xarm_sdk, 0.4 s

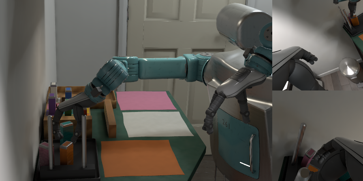R 701 -120 913, 24 20 -95, 64 -77 0, 33, tips 15 23 124, 21 70 125, 4 70 125. L 418 221 1043, 0 0 -100, -100 0 0, 96, tips 15 12 123, 21 -106 124, 4 -106 125. Base. Camera 1034 893 1416, -45 -83 -32, -88 47 4
right.set_servo_cartesian([701.2, -119.6, 912.5, 179.7, -18.3, 39.7])
right.set_gripper_position(291)
right.move_thumb(15.3, 22.5, 123.9)
right.move_index(21.2, 70.5, 125.3)
right.move_middle(4.0, 70.5, 124.9)
left.set_servo_cartesian([417.7, 221.3, 1043.3, 180.0, 0.0, -90.0])
left.set_gripper_position(850)
left.move_thumb(15.2, 12.0, 123.1)
left.move_index(21.2, -105.7, 124.2)
left.move_middle(4.1, -106.2, 125.3)
base.move(0.0, 0.0, 0.0)

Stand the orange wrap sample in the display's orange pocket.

right.set_servo_cartesian([699.1, -120.6, 899.8, 179.7, -18.3, 39.7])
right.set_gripper_position(279)
right.move_thumb(15.3, 23.5, 123.9)
right.move_index(21.2, 69.5, 125.3)
right.move_middle(4.0, 70.5, 125.9)
